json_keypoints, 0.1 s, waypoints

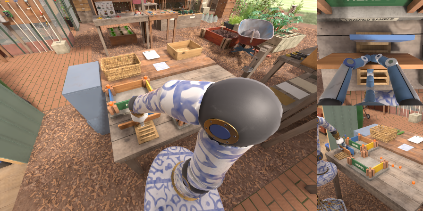R 382 235 88, 36 10 -93, -18 -97 -18, 7, tips 0 -6 146, 6 4 145, -18 11 147. Base. Camera 17 146 642, 64 -5 -77, -7 -100 0
{"arm": {"points": [338.3, 222.4, 199.0, 384.0, 247.5, 90.1, 379.1, 221.7, 85.4], "thumb": [0.0, -5.6, 146.1], "index": [5.9, 4.1, 145.5], "middle": [-18.1, 10.9, 146.7]}, "base": [0.0, 0.0, 0.000]}

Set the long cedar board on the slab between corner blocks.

{"arm": {"points": [324.5, 219.4, 231.6, 369.8, 240.9, 122.1, 365.8, 221.7, 118.5], "thumb": [0.0, 2.8, 141.6], "index": [-3.2, -1.7, 139.4], "middle": [-6.6, 3.8, 141.2]}, "base": [0.4, 0.1, 0.000]}
